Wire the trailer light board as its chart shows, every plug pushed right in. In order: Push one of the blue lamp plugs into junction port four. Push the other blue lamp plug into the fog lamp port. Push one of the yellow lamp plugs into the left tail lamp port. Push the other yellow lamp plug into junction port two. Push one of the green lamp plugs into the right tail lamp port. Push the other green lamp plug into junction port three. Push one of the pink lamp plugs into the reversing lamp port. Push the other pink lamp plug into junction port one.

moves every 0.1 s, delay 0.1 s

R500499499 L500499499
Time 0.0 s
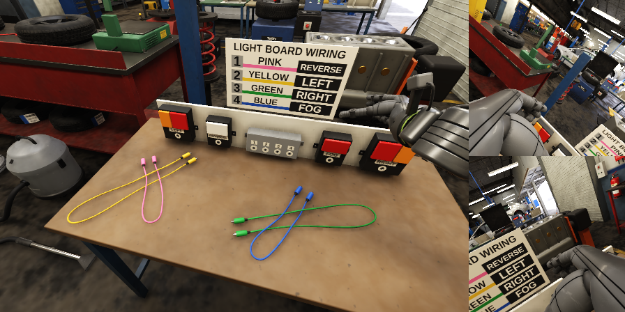C542 R565557350447540574581499559081t513490603i518589604m503590605r489590602l476588586e626563260 L422509323580534549556486418081t513510603i518411604m503411605r489410602l476412586e373535226 E495543

Lm500501500
Li498500500m500516499r500509501l500502501
Li497500500m500537488r500536496l502520506
Li496500500m501547468r502554473l505545497
Li497500500m502535463r502544457l506551473
Lr502520462l503532461
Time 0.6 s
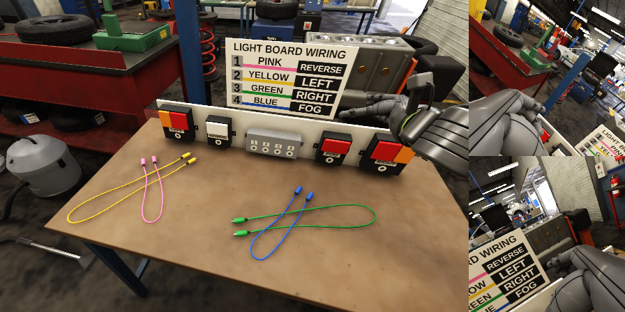C542 R565556350447540574581499559081t513490603i518589604m503590605r489590602l476588586e626563260 L422508324580534549556486418062t513510603i514411604m504460577r491464578l481457583e373534226 E495543

Lm501504489l502510471
Lm500501494l501500488
Lr500499496l501500495
Rm500499500 Lm500500497r500500498l500500498
Ri498500500m500484499r500491501l500498501 Lr500500498l500500498
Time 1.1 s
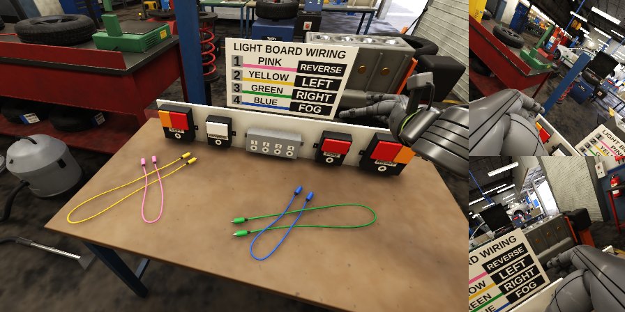C542 R565556350447540574581499559081t513490603i518589604m503589605r489590602l476588586e626563260 L422508324580534549556486418061t513511603i513411604m505464563r492466557l482467551e373534226 E495543

Ri496500500m500463488r500464495l502480506 Lr500500499
Ri496500500m501453468r502446473l505455497 Ll500500499
Ri497500500m502465463r502457456l506449473
Rl503468461
Rm501496489l502490471
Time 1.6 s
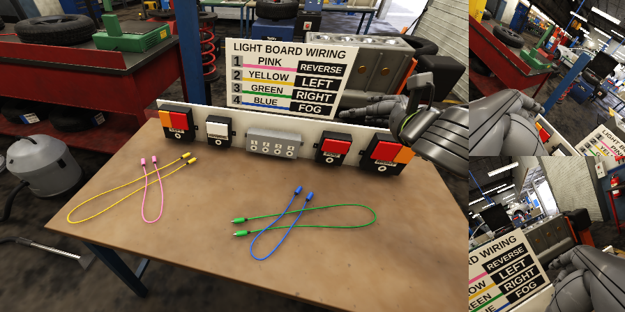C542 R565557350447540574581499559061t513490603i513589604m505537569r491533563l482532565e626563260 L422508324580534549556486418061t513511603i513411604m505464563r492467556l482467550e373534226 E495543

Rm500499494l501500488
Rr500500496l501500495
R501498499m500500497r500500498l500500498 L500498498
R501492499r500500498l500500498e500493500 L500492498e500493500
R500484499r500500499e500484500 L501484498e500485500
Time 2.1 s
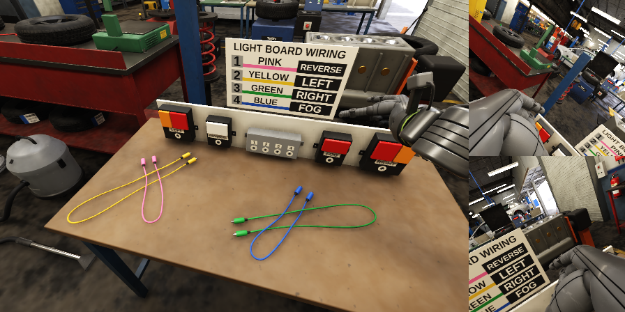C542 R566556350447541574581499559061t513489603i513589604m505537563r491533557l482533551e626563260 L422508323580534549556486418061t513511603i513411604m505464563r492467556l482467550e373534226 E495543

R500476498l500500499e500477501 L501476499e500476500
R500468498e499475502 L501469499e502468499
R500468499r500501499e499475502 L500468499e501468499
R500468499e499473502 L500468499e501468499
R500470499e500472501 L500470499e500470500
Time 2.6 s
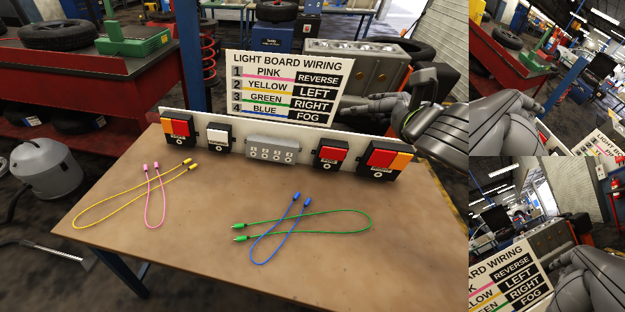C542 R565555350447541574581499559061t513489603i513589604m505537563r491534556l482533550e626564260 L422507323580534549556486419061t513511603i513411604m505464563r492467556l482467550e374534226 E495543

R500471499e500471500 L500471498e500471500
R500470499e500471500 L500470498e500471500
R501470499e500471500 L500470498e500471500
R501471499e500472500 L501471499e500471500
R501471499e500472500 L501471499e500471500
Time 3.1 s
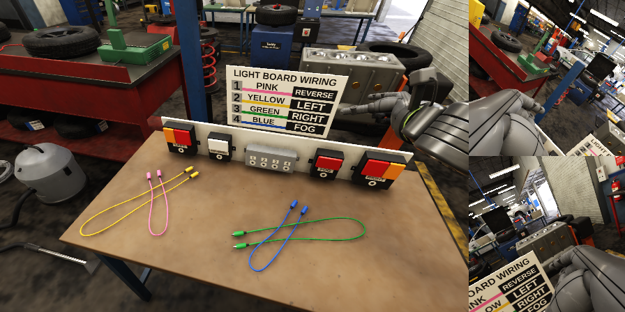C542 R566555350447540574581499559061t513489603i513589604m505537563r491534555l482533550e626563261 L422507323580534549556486418061t513511603i513411604m505464563r492467556l482467550e374533226 E495543

R500472499e500472500 L501472499e500472500
R500476499e500472499 L500476498e499477501
R500483498e501477498 L500483498e498484501
hold
L500496499
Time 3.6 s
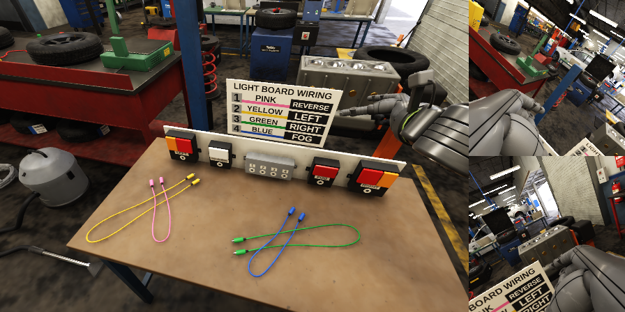C542 R565556350447540574581499559061t513489603i513589604m505537563r491534555l482533550e626563260 L422508323580534549556486418061t513511603i513411604m505464563r492467556l482467550e373534226 E495543

hold
hold
hold
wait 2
L496508502500501501500
L487529511498502505500
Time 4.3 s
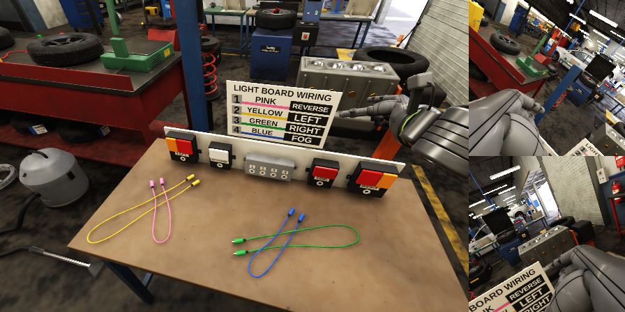C542 R566556350447540574581499559061t513489603i513589604m505537563r491534555l482533550e626563260 L422508323580534549556486418061t513511603i513411604m505464563r492467556l482467550e373535226 E495543

L474564522495505510500
L463606529491508515500
Re500502500 L457648528488513520500e494578511
L461682515485517523500e502593503
L471703493483521524500e511596489
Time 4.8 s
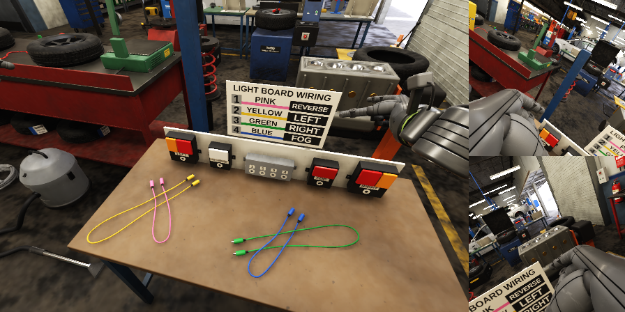C542 R566557350447540574581499559061t513489603i513589604m505537563r491534555l482533550e626563260 L410544333578551537550487414061t513511603i513411604m505464563r492467556l482467550e371558231 E495543

L486705469483523522500e520592476
L500687450484524519500e526580468
L509652444486522515500e527562467
L512607451490517510500e522541474
L509562468494511506500e514522484
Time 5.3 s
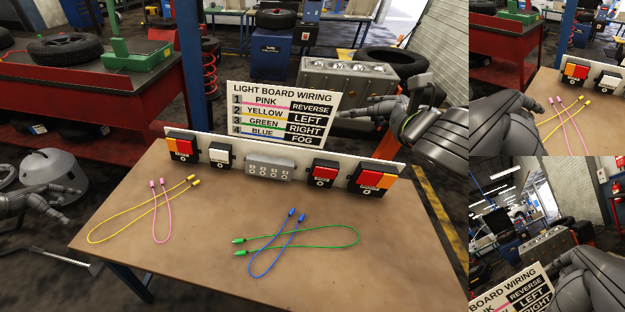C542 R566556350447540574581499559061t513489603i513589604m505537563r491534555l482533550e626563260 L406617319567574503527479406061t513511603i513411604m505464563r492467556l482467550e380589220 E495543

hold
hold
hold
hold
hold
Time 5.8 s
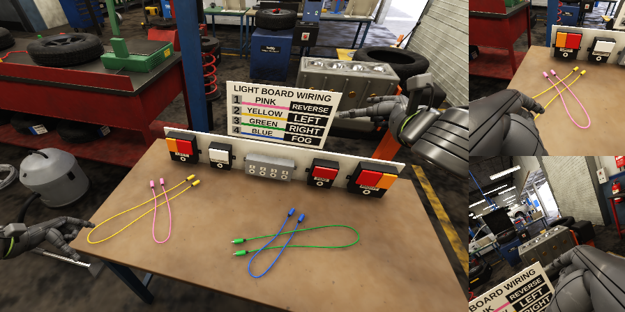C542 R566557350447540574581499559061t513489603i513589604m505537563r491534555l482533550e626564260 L407629313564576495521476405061t513511603i513411604m505464563r492467556l482467550e382591218 E495543

hold
hold
hold
L501499498
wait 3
R502506497499498499500t500501500i500499500 L500499499t500499500i500501500
R503515495497494498500t500506501i500494501 Lt500494501i500506501
R506530490495489496500t500512501i500489501 Lt500488501i500511501
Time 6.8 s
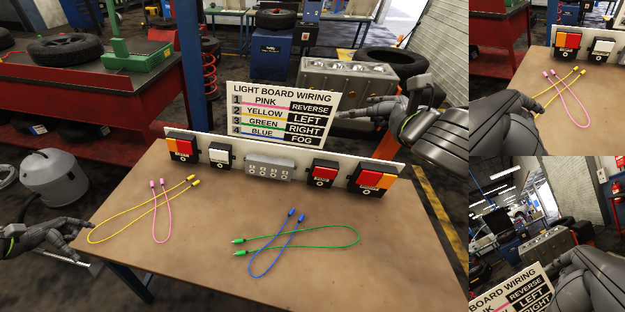C542 R566558350446541574580499559059t513490603i513588604m505537563r491534555l482533550e627562258 L407629313564576495521476405059t513510603i513412604m505464563r492467556l482467550e382591218 E495543

R509542486492484495500t500515501i500485501e508437458 Lt500485501i500515501
R511555482489479493500t500513500i500486500 Lt500487500i500514500
R513563479487476492500t500512500i500489500 Lt500488500i500512500
R515568478486474491500t500507500l500500499 Lt500493500l500500499
R515570477485473490500t501520497i501481497m500500498r500500498l500500498 Lt501480497i501519497m500500498r500500498l500500498
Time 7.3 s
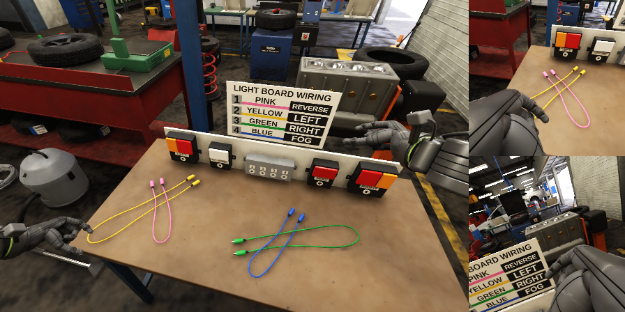C542 R568577344435554553564501577030t513510604i513568605m505537563r491534555l482533550e628540245 L407628313564576495521476405030t513490604i513432605m505464563r492467556l482467550e382591218 E495543

R515571477485472490500t499500500i500499500m500500499r500500501l501500500 Lt499500500i500501500m500499500r500499500l501500500
R514570477486472490500t501513498i501488498m500500499r500500499l501500499 Lt501487498i501511498m500500499r500500499l501500499
R514570478486473490500t499493501i499508501m500500501r500500501l500500501 Lt499507501i499491501m500500501r500500501l500500501
R513569479486473491500
R511566480487474491500l500500501
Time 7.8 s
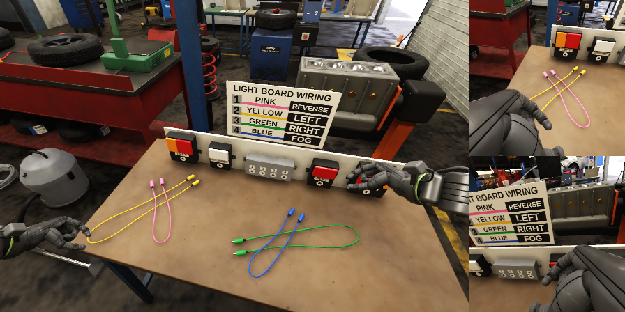C542 R574606335430570516532511594017t513518604i513560605m505536562r492534555l482533550e625531253 L407628313564576495521476405017t513482604i513440605m505463562r492466555l482467550e381591218 E495543

R509562481488477492500e483497553
R506550483490481494500e487506542
R505537486492487495500e491507529
R503521491496492497500e494505518
R502510495498496498500e497502509
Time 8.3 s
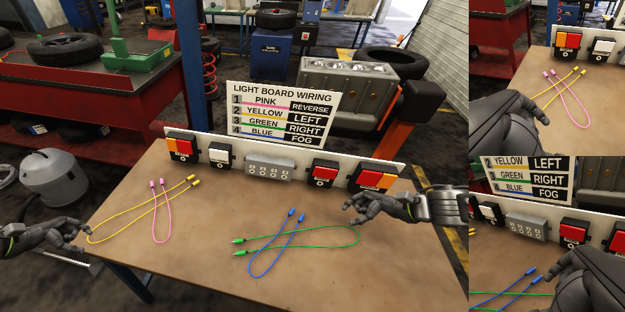C542 R577627328436576487507523597026t512513605i512566605m505537562r492534555l482533550e620531268 L407628313564577495521476405026t512487605i513434605m505463562r492466556l482467550e381591218 E495543

Re498501505
R500501498
hold
hold
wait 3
R501499498
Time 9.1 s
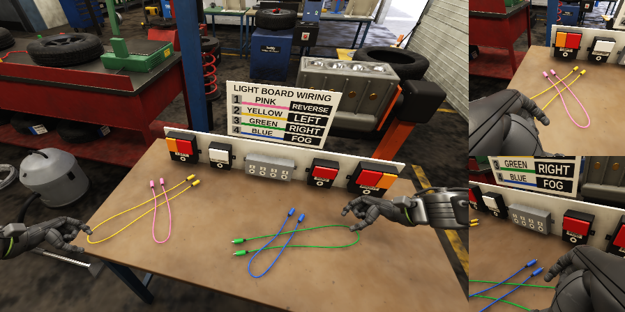C542 R577629327438577484505524597026t512513605i512566605m505537562r492534555l482533550e620532269 L407628313564576495521476405026t512487605i513434605m505463562r492466556l482467550e381591218 E495543

hold
hold
R500499499
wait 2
L498501498500494500500
L496502497501488500500
L493506494502477501500
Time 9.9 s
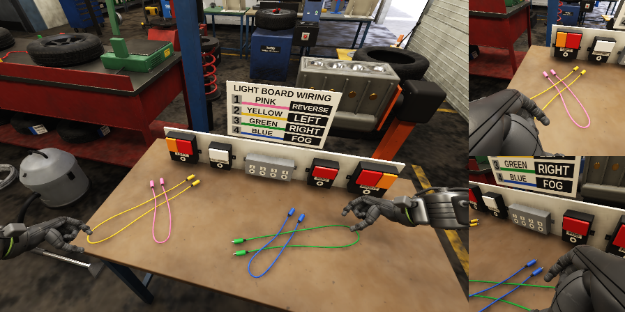C542 R578628327438577484505524597026t512513605i512566605m505537562r492534555l482533550e620532269 L407629313564576497524476406026t512487605i513434605m505463562r492466556l482467550e382592216 E495543

L490508492504467502500
L487510490506458503500e534531464
L484512489507452504500e548544465
L482513489508448506500
L482514489508447508500
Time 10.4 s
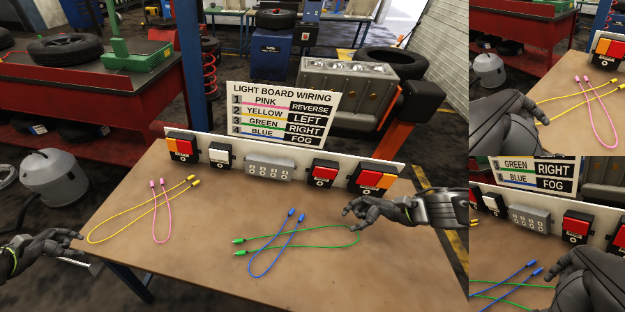C542 R578628327438577484505524597026t512513605i512566605m505537562r492534555l482533550e620532269 L402633311555578531566482427026t512487605i513434605m505463562r492466556l482467550e395604204 E495543

L482514490507449510500
L484514491506453510500
L487512493505462509500
L491509495503472507500
L495506496502483505500
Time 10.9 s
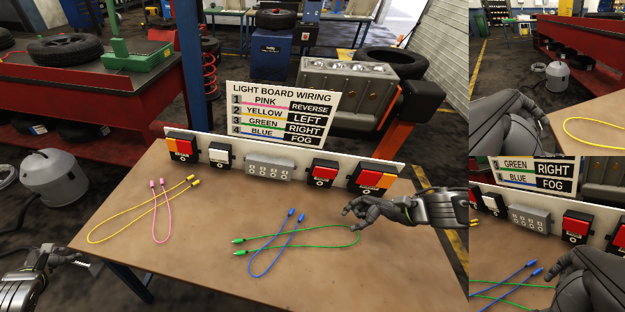C542 R577628327438577484505524597026t512513605i512566605m505537562r492534555l482533550e619531269 L394638309516578561598496478026t512487605i513434605m505463562r492466556l482467550e422622204 E495543

hold
hold
hold
hold
hold
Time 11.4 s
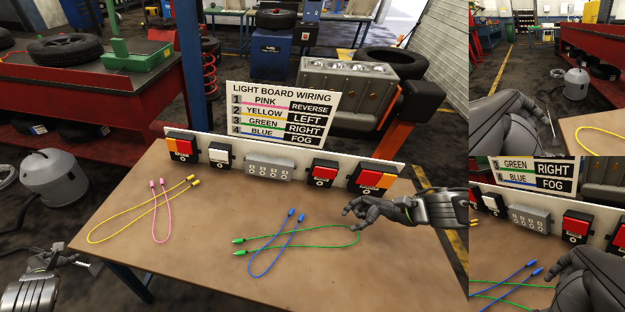C542 R577628327437576484505524597026t512513605i512566605m505537562r492534555l482533550e619531269 L393639309507578563599500489026t512487605i513434605m505463562r492466556l482467550e426624205 E495543

hold
L499500499
L498501499
hold
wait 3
B500498498
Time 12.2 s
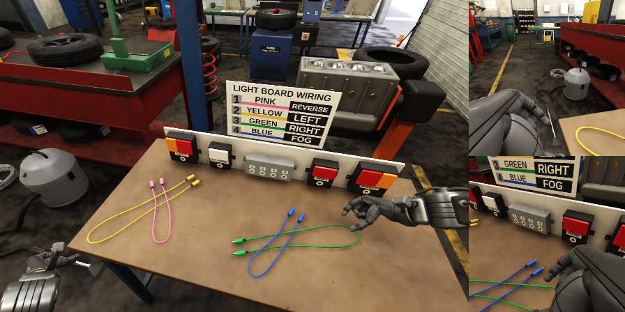C542 R577628327437576484505524597026t512513605i512566605m505537562r492534555l482533550e619531269 L393640309507578563599500489026t512487605i513434605m505463562r492466556l482467550e426624205 E495543

B501491490
B502480479
L503498500 B502470468
B502461459
B502453450
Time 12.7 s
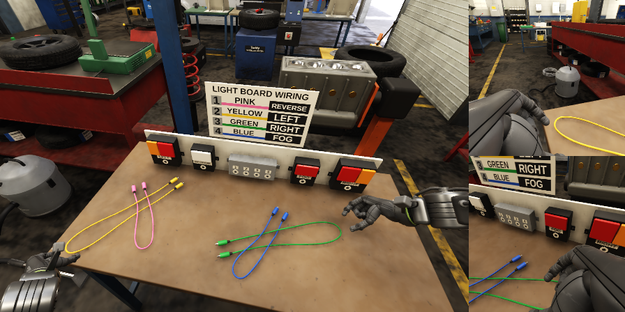C542 R578628327438577484505524597026t512513605i512566605m505537562r492534555l482533550e621531269 L393640309507578563599500489026t512487605i513434605m505463562r492466556l482467550e428624205 E495543

B502447443
B502442438
B503439435
B503437434
B502438434
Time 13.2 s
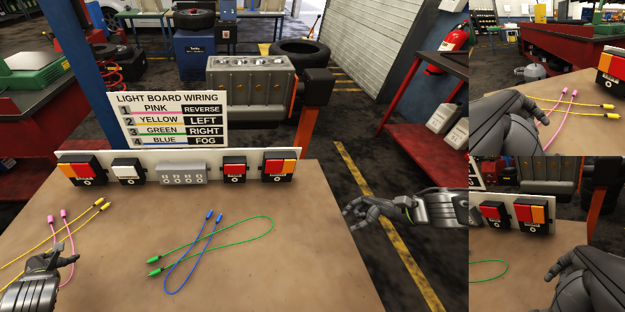C542 R578628327438577484505524597026t512513605i512566605m505537562r492534555l482533550e620531268 L393640308507578563599500489026t512487605i513434605m505463562r492466556l482467550e426624205 E495543

B502440436
B502445441
B502450447
B502457455
B502466464
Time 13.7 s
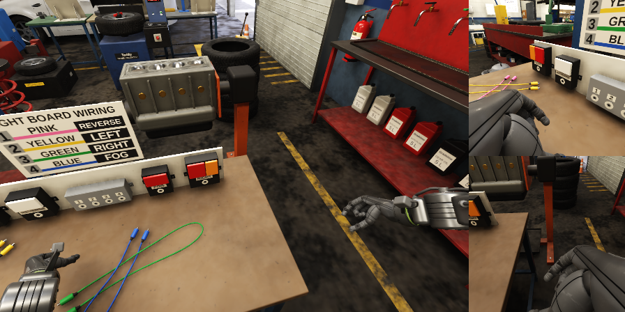C542 R577629327437576485505524597026t512513605i512566605m505537562r492534555l482533550e618531268 L392640308507578563599500489026t512487605i513434605m505463562r492466556l482467550e425624205 E495543

B502476474
B501486485
hold
hold
hold
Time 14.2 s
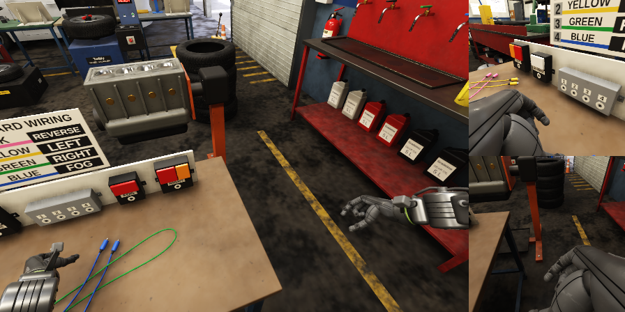C542 R577628327437576484505524597026t512513605i512566605m505537562r492534555l482533550e619531269 L392640309507578563599500489026t512487605i513434605m505463562r492466556l482467550e426624205 E495543

hold
hold
hold
hold
hold
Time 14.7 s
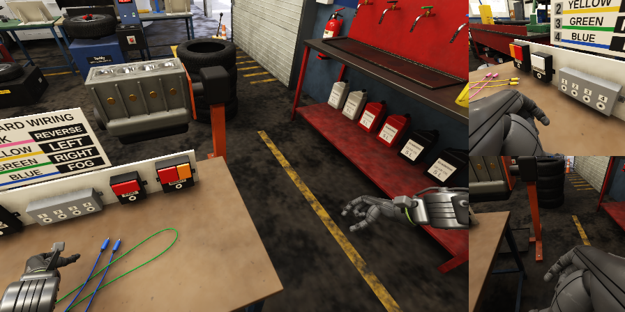C542 R577629327437576484505524597026t512513605i512566605m505537562r492534555l482533550e619531269 L393640309507578563599500489026t512487605i513434605m505463562r492466556l482467550e426624205 E495543

L499506501
L500512504
L501524508
L502534512499500500500
L502542514
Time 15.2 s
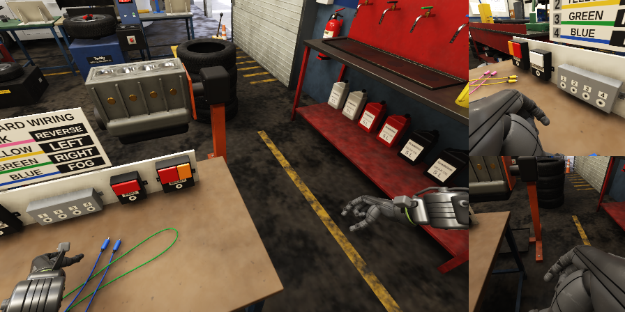C542 R577628327437576484505524597026t512513605i512566605m505537562r492534555l482533550e619531269 L393646311507578563599500489026t512487605i513434605m505463562r492466556l482467550e428625207 E495543

L503544515499499500500e510507516
L502537512499499500500e507506514
L502528509e505504512
L501516505499500500500e503503507
hold
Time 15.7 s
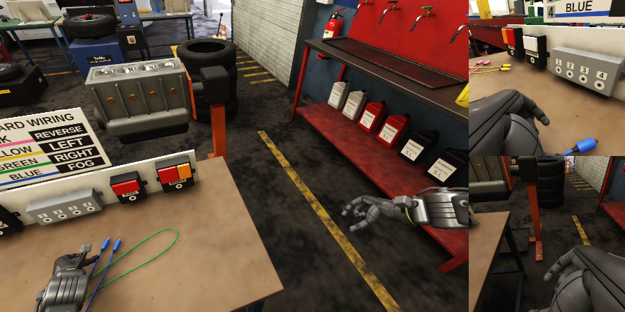C542 R577628327437576484505524597026t512513605i512566605m505537562r492534555l482533550e619531269 L394660316506579562599500490026t512487605i513434605m505463562r492466556l482467550e431627212 E495543

hold
hold
hold
L500507505t501496500i500502500
L501514510t501494500i500505500e496501511
L501521516e492501515
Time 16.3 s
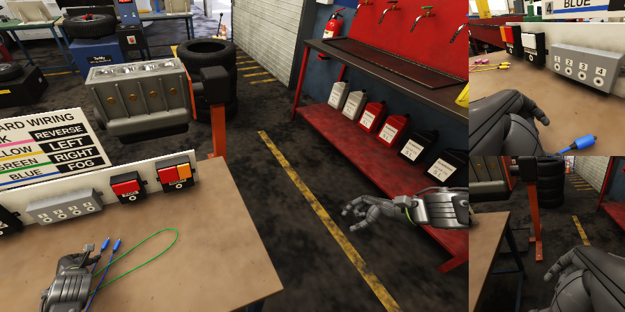C542 R577628327437576484505524597026t512513605i512566605m505537562r492534555l482533550e619531269 L394662318506579561599500490022t513484605i513436605m505463562r492466556l482467550e431628214 E495543

L501523518t500495500i500504500e493501518
L501522516t500496500i500504500e497502518
L501518513t500496500i500504500
L501513509t500496500i500504500
L500508506t500496500i500504500
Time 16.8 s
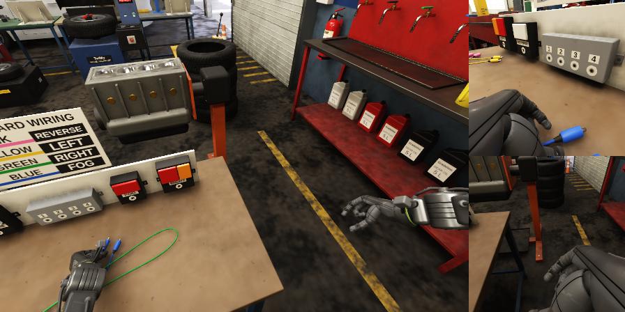C542 R577628327437577484505524597026t512513605i512566605m505537562r492534555l482533550e620531269 L395670324506579561599500490013t513478605i513442605m505463562r492466556l482467550e430628220 E495543

Lt500496500i500504500
L500502501t500496500i500504500
Lt499495500i500504500
Lt499495500i500504500
Lt499495500i500504500
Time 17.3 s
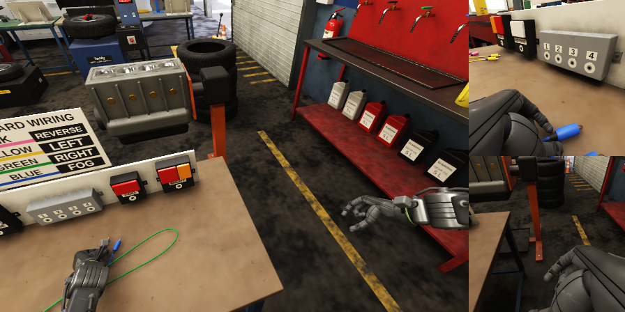C542 R577629327437576485505524597026t512513605i512566605m505537562r492534555l482533550e619532269 L395671325506579561599500490004t514472605i513447605m505463562r492466556l482467550e430629222 E495543

Lt498494499i500505500
Lt498494499i500505500
L499501499t499495500i501505500
Lt499498499i500503499
L499501499t500495498i501506498m500500498r500500498l501500498
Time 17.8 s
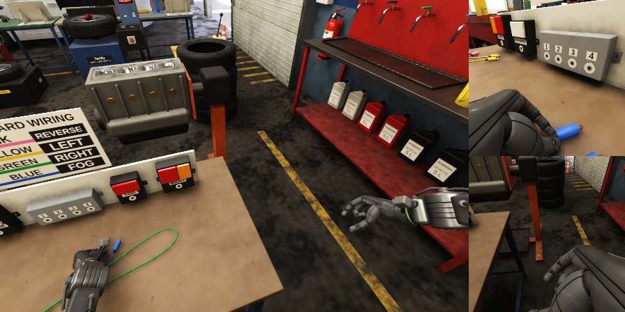C542 R577628327437576484505524597026t512513605i512566605m505537562r492534555l482533550e619532269 L395671325506579561599500490000t514468605i513451606m505463562r492466556l482467550e430629222 E495543

L499497500m500500497
L498491500t499493498i501507498r500500497
L494481502499500498500i501506498m500500497l500500498
L487472504499499495500t500494498r500500498
L478466510498498488500m500500498r500499498l500499499
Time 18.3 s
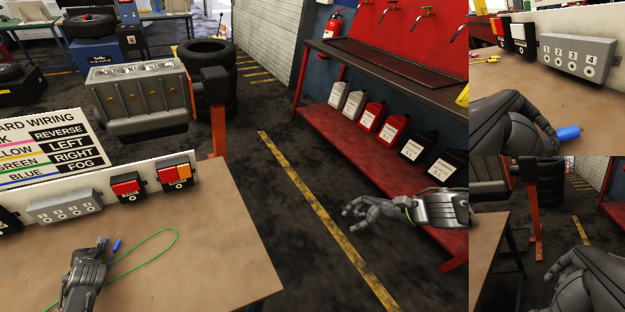C542 R577628327437576484505524597026t512513605i512566605m505537562r492534555l482533550e619531269 L393666325508579561599498490000t513468605i513452606m505463558r492467552l482467547e428628222 E495543

L471465516498496480500l500499499e465490525
L469472522498491469500e466489538
L471482524498485462500e474489548
L477495525500477460500
L483505524501471464500
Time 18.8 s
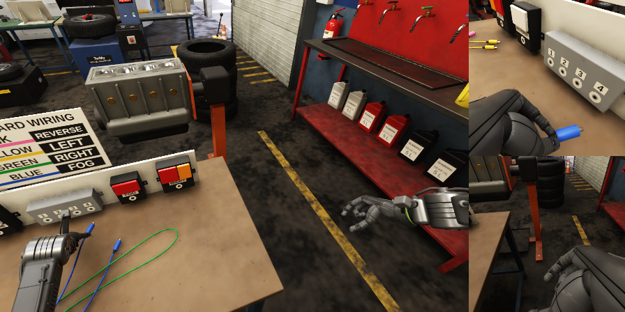C542 R578629327438577484505524597026t512513605i512566605m505537562r492534555l482533550e620532269 L383657334528573562591460505000t513468604i513452605m505463557r492466551l482466546e418625236 E495543

L489511522502469472500
L493513520501470480500i501506498
L495511517501478489500t500493498i501507498
L497508513500486494500m500500499
L498504507500493498500l500500499
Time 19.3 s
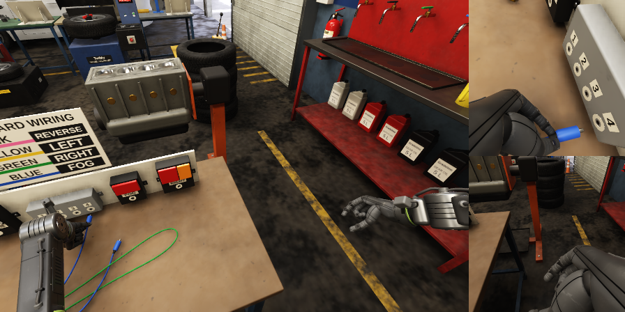C542 R577629327437577484505524597026t512513605i512566605m505537562r492534555l482533550e620532268 L379661342524564573570436533000t512468604i513452606m505463557r492466551l482466546e422624251 E495543

Lt501494498i501506498
L499500500
hold
hold
hold
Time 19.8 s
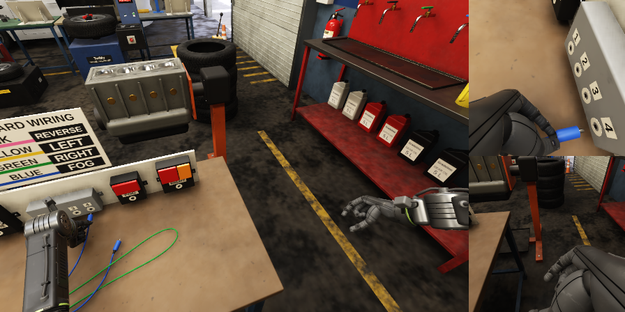C542 R577629327437576484505524597026t512513605i512566605m505537562r492534555l482533550e620532268 L379662343522564573569436535000t513468604i513452606m505463557r492466551l482466545e423623252 E495543

L497498504501499500500
L495497507
L495497509501499501500
L496499507
L497499506
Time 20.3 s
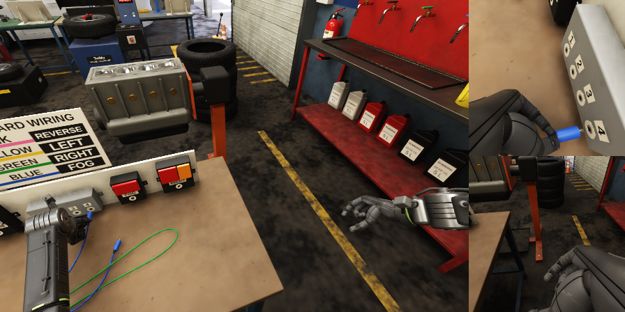C542 R577629327438577484505524597026t512513605i512566605m505537562r492534555l482533550e620532268 L378661345521564574569436535000t513468604i513452606m505463557r492466551l482466545e422622255 E495543

L498499505
L498500504
L498500504
hold
hold
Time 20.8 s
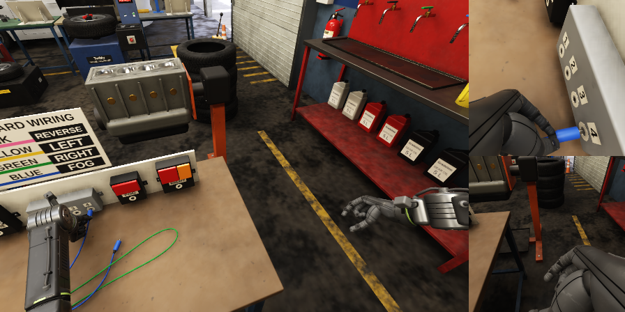C542 R577629327437576485505524597026t512513605i512566605m505537562r492534555l482533550e620532268 L377661347521564574569436535000t512468604i513452606m505463557r492466551l482466545e422621257 E495543

hold
hold
L500499503t502490497i502510497
L500499505t502486496i502515495m500500499r500499498
L500498506t503484494i503517493m500500498l500499499
L500498507i503517493m500500498r500500498l500499498
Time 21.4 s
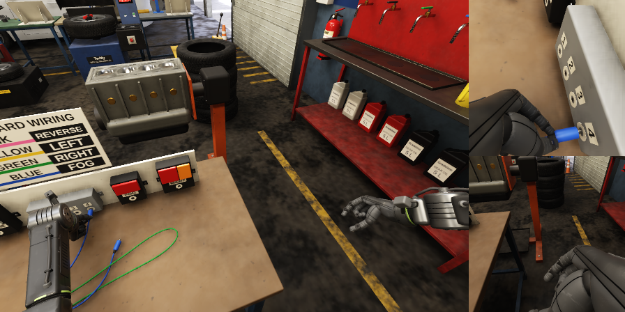C542 R577629327437576485505524597026t512513605i512566605m505537562r492534555l482533550e620532269 L377661348521564574569437535000t511466604i513451606m505463556r492465549l482466545e422621258 E495543

L499499508m500500498r500499498
L499499509m500499498
L499499510
L498498510
hold
